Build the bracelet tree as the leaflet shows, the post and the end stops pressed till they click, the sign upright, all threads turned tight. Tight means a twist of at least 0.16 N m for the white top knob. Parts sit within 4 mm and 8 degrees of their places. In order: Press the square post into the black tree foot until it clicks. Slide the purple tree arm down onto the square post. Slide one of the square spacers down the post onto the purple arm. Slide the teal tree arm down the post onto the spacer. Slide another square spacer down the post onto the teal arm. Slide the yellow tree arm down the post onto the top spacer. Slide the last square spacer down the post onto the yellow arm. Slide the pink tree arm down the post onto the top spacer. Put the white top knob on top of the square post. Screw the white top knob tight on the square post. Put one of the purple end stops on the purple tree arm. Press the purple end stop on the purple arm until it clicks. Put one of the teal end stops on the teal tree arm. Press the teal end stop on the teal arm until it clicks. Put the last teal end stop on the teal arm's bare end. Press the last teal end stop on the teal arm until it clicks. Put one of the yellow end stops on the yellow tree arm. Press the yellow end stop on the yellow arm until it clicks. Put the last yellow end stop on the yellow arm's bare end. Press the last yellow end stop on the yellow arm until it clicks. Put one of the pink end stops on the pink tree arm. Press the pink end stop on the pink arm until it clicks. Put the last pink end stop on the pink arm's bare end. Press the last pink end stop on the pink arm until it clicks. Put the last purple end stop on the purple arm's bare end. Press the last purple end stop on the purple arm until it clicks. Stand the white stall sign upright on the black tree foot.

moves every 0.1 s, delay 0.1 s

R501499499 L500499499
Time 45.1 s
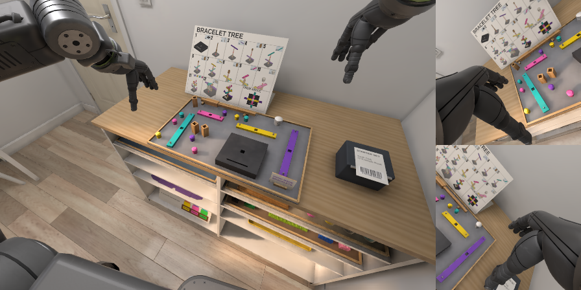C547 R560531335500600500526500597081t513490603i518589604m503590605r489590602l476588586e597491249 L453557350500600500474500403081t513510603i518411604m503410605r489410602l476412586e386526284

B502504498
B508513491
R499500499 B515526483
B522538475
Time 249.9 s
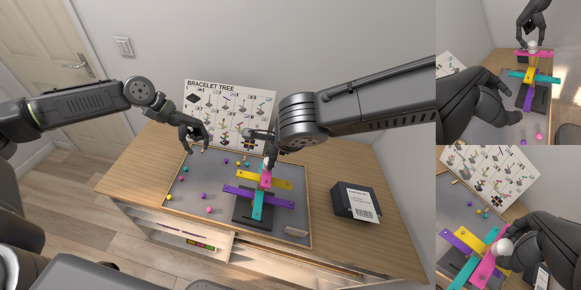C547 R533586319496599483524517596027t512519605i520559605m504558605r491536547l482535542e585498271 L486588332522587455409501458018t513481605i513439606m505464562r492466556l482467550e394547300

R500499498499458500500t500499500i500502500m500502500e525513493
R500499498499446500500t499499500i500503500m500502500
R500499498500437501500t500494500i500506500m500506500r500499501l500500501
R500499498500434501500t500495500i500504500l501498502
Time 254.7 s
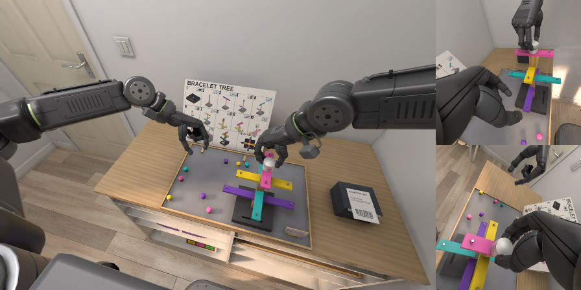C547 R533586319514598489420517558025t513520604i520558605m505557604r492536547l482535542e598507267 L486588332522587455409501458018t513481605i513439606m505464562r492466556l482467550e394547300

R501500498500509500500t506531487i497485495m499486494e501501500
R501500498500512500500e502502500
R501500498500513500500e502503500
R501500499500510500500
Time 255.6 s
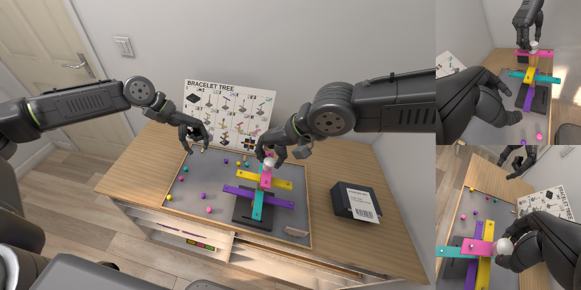C547 R534586319512599487430517569025t513520604i519558605m504557604r492536547l482535542e599507267 L486588332522587455409501458018t513481605i513439606m505464562r492466556l482467550e394547300

R501500498500510500500e501503501
R501500498500514500500
R501500499501515500500e499500501
hold
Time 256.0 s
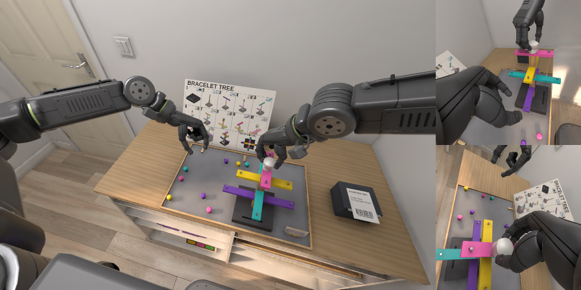C547 R534586319510599486438517576025t513521604i519558605m504557604r492536547l482535542e599508267 L486588332522587455409501458018t513481605i513439606m505464562r492466556l482467550e394547300

R500499499500506500500t505531487
hold
hold
R501500498
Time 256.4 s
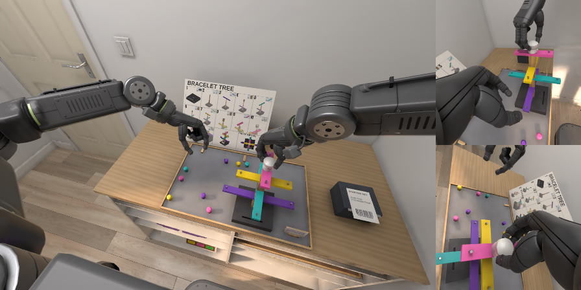C547 R533586319509599486443517580025t512521604i519558605m504558604r492536547l482535542e599508267 L486588332522587455409501458018t513481605i513439606m505464562r492466556l482467550e394547300

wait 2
R501500499500505499500
R501500499500510499500
R501500499500514500500
R501499499500515500500e496498502
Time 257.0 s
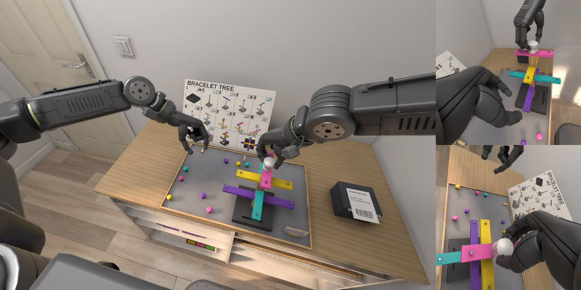C547 R534586319509599485448517584025t511521604i519558605m504558604r492536547l482535542e598506267 L486588332522587455409501458018t513481605i513439606m505464562r492466556l482467550e394547300

R501499499500511500500t509530488m500484494
hold
hold
hold
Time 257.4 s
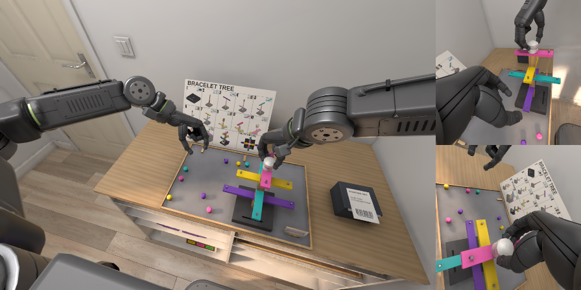C547 R533586319507599484457517589025t511521604i519558605m504558604r492536547l482535542e598506267 L486588332522587455409501458018t513481605i513439606m505464562r492466556l482467550e394547300

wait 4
R500499498
hold
hold
R500499498500506500500
R501499498500510500500
R501499498500514500500
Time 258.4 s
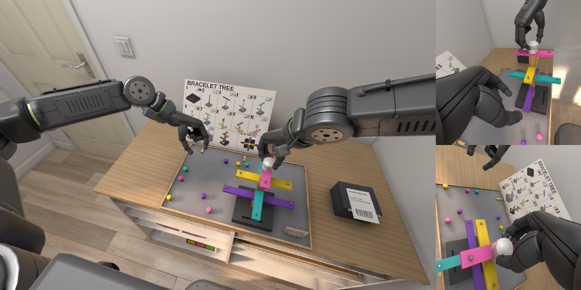C547 R533586319506599484460517590024t511521604i520558605m504557604r492536547l482535542e597506267 L486588332522587455409501458018t513481605i513439606m505464562r492466556l482467550e394547300

R500499498500515500500
hold
hold
hold
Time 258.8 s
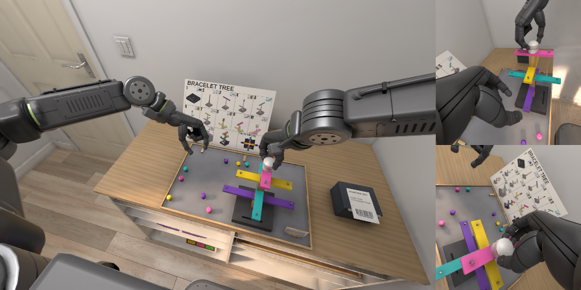C547 R533586319504599484473517595024t509521604i520558605m504557604r492536547l482535542e595504267 L486588332522587455409501458018t513481605i513439606m505464562r492466556l482467550e394547300

Rt511531488i498484495
R501499498500501499500
hold
hold
R500499498500503500500t512531487
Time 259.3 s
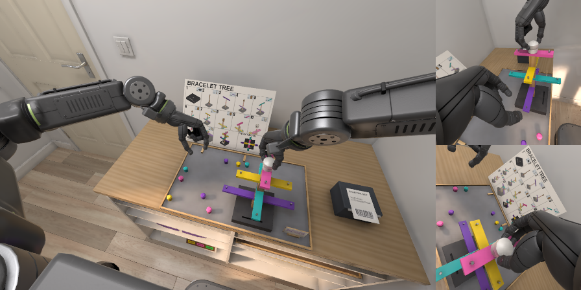C547 R534586319504599484474517595024t510521604i521558605m504557604r492536547l482535542e595504267 L486588332522587455409501458018t513481605i513439606m505464562r492466556l482467550e394547300

R500499498500505500500
R500499498500506500500
R500499498499506500500
R500499498499505500500
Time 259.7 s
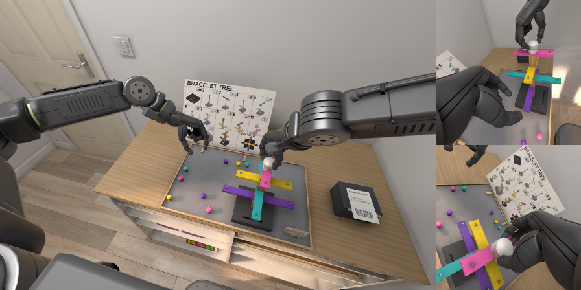C547 R533586319503599484478516596024t510521604i521558605m504557604r492536547l482535542e595504267 L486588332522587455409501458018t513481605i513439606m505464562r492466556l482467550e394547299

hold
hold
Rt513531487i496483494m501486494
hold
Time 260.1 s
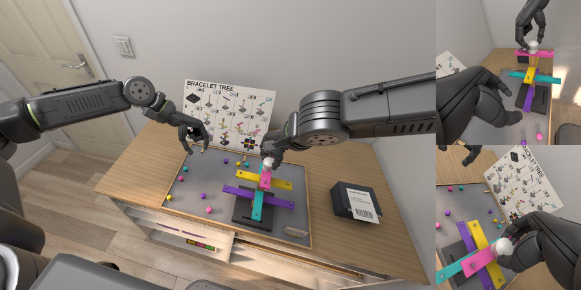C547 R534586319502599483480517597024t510521604i521558605m504557604r492536547l482535542e594504268 L486588332522587455409501458018t513481605i513439606m505464562r492466556l482467550e394547299

hold
Rt506517496i499491498m500493498
Rt498500500i501500500m499500500
Rt498500500m499501500
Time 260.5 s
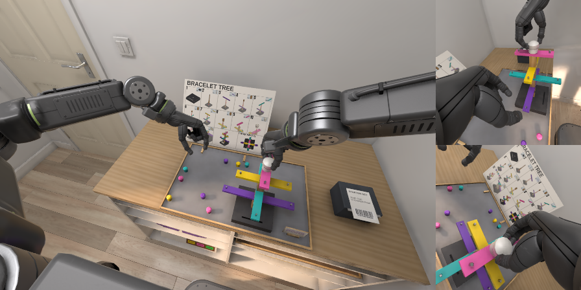C547 R534586319502599483481517597025t512520605i519559605m505556604r492536547l482535542e594504268 L485588332522587455409500458018t513481605i513439606m505464562r492466556l482467550e394547299

Rt499499499i501501500m499502500
Rt500499499i501502500m500502500
Rt500498500i501502500m500503500
Rt501492500i500507500m501508500r500500502l500499503
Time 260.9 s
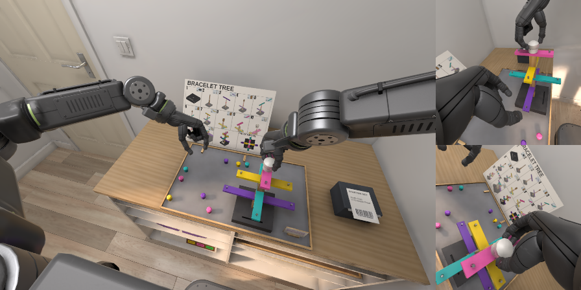C547 R534586319503598483481517597030t510518604i520561605m504559605r492536547l482535542e594504268 L486588332522587455409501458018t513481605i513439606m505464562r492466556l482467550e394547300

Rt502494500i500505500m501509500r500499503
Rt502497500i500503500m501505500r500498506l501498505
Rm501500500l500499502
Rr500500503l500500501
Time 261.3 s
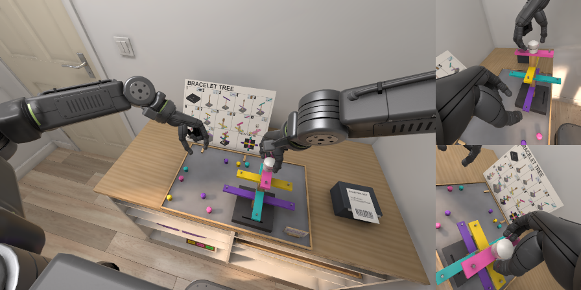C547 R533586319503598483481517597043t512512604i520566605m505568605r492535550l482534546e594504268 L486588332522587455409501458018t513481605i513439606m505464562r492466556l482467550e394547300

Rr500500502l500500501
hold
Rr500500502
Rl501500502
hold
L501500499
R500495499l500500501 L502504503501496501500
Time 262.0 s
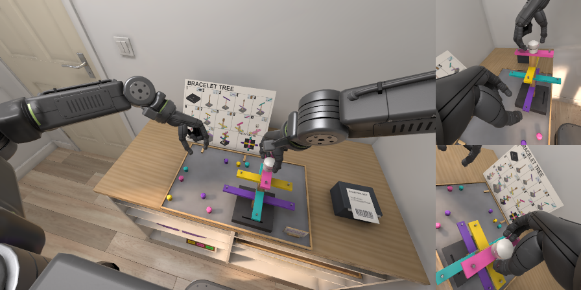C547 R533586319503598483481517597041t512512604i520566605m506566605r492534555l482533549e594504268 L486588332522587455409501458018t513481605i513439606m505464562r492466556l482467550e394547300

R500488500 L505511508501491502500
R506478505500499502500 L509522516502483503500
R515473509500497504500 L513532524502475505500
R530484513498494509500 L515538529503470506500
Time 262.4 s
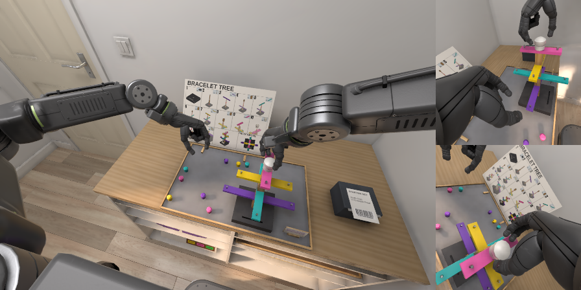C547 R534583319502598483481517597041t512512604i520566605m506566605r492534555l482533550e595503267 L487591335524587457413499450018t513481605i513439606m505464562r492466556l482467550e395548300

R545502514497491514500e545535480 L517541532504468506500
R560517511497489518500 L517540531504469506500
R569522507497488520500 L517539530504470506500
R575516498498487520500 L516538529504470506500
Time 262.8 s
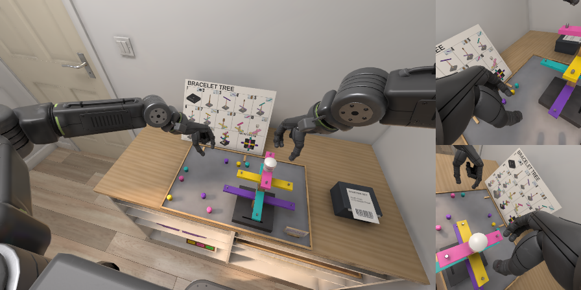C547 R548582324488597479468516593041t512512604i520566605m506566605r492534555l482533550e613517257 L493607347530591470439495421018t513482605i513439606m505464563r492466556l482467550e402550306

R577510490499487520500 L516539530505468506500
R577506486501486520500e530548457 L517541533505466506500
R572507486501486520500e519539468 L519544536506464506500
R558509491501488517500e509527485 L520547538505463506500
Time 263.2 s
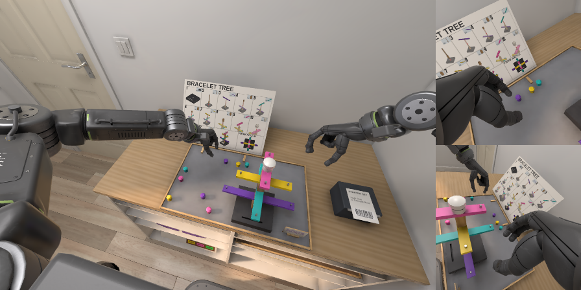C547 R569585323472593475454510588041t512512604i520566605m506566605r492534555l482533550e623532246 L497618356532593483466494406018t513482605i513439606m505464563r492466556l482467550e408554311

R541509495501491513500 L520549538505464506500
R522506498 L518546532505469506500e556532513
R509502499 L514540524504476505500
L510530513503485503500
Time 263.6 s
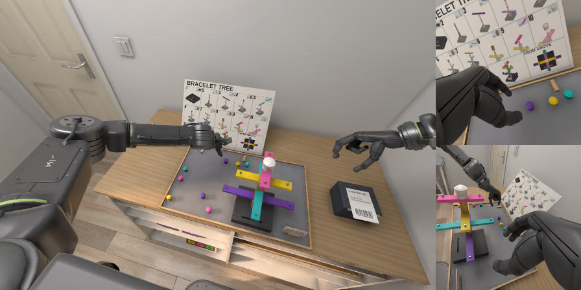C547 R585588320459587472443500582041t512512604i520566605m506566605r492534555l482533550e625539241 L503634369528596498505497400018t513482605i513439606m505464563r492466556l482467550e425566317

L505521505
L502511500
L500505499
L500501499501499500500
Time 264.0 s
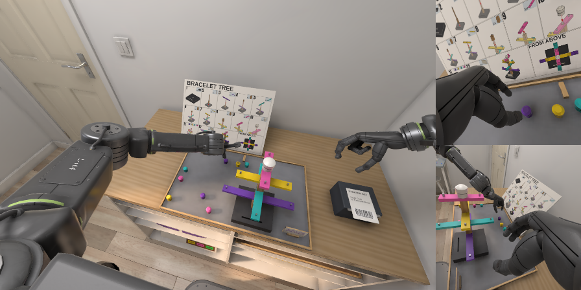C547 R586588320459587472443499582041t512512604i520566605m506566605r492534555l482533550e625540241 L506643373526597504517499402018t513482605i513439606m505464563r492466556l482467550e434571318

hold
hold
hold
hold
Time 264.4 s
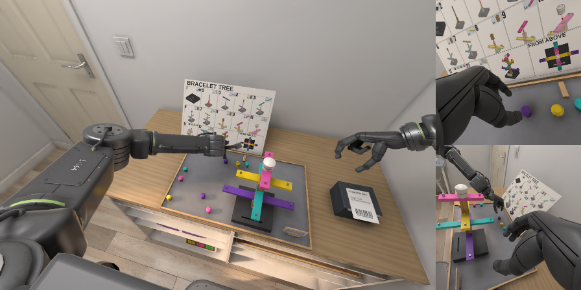C547 R586588320459587472443500582041t512512604i520566605m506566605r492534555l482533550e625540241 L506643373526597505518500402018t513482605i513439606m505464563r492466556l482467550e435572318

hold
R498499500 L497499500
hold
hold
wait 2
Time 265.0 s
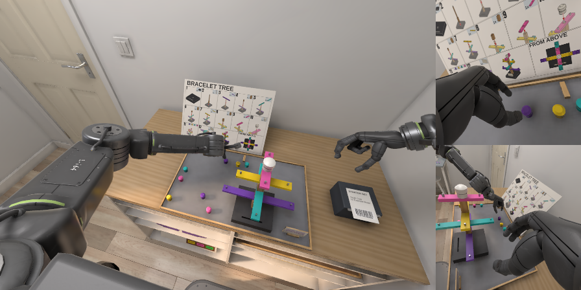C547 R586588321459587472443500582041t512512604i520566605m506566605r492534555l482533550e625540242 L506643373526597505518500402018t513482605i513439606m505464563r492466556l482467550e435572318

L500504499
L500508499
L502517500
L503523500
L505526500
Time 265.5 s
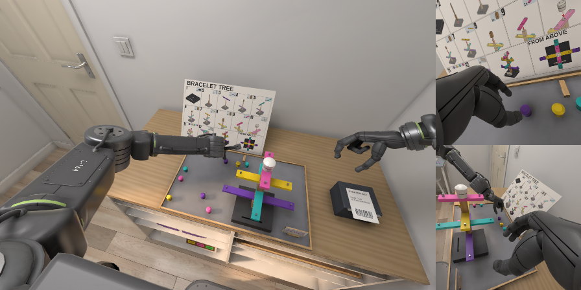C547 R586588321459587472443500582041t512512604i520566605m506566605r492534555l482533550e625540242 L506645373526597505518500402018t513482605i513439606m505464563r492466556l482467550e436573318

L506524500500500500500e518512498
L504518500
L503512499
L500506499
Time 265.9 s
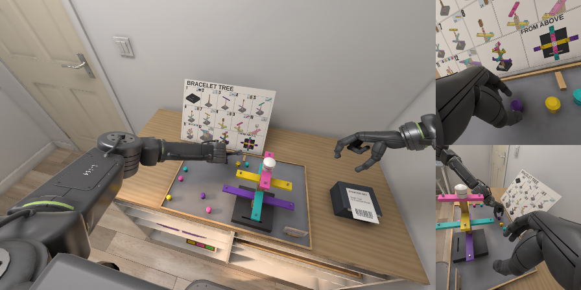C547 R586588321459587472443500582041t512512604i520566605m506566605r492534555l482533550e625540242 L508654373525597504518500402018t513482605i513439606m505464563r492466556l482467550e440577317

hold
hold
Lt500496500i500504500
Lt500494500i500506500
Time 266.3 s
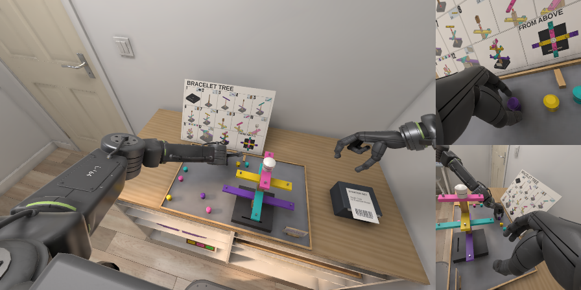C547 R586588321459587472443500582041t512512604i520566605m506566605r492534555l482533550e625540242 L508655374525597505518500402018t513482605i513439606m505464563r492466556l482467550e441578317

Lt500494500i500506500
Lt500495500i500506500
Lt500496500i500506500
Lt500499499i500503499
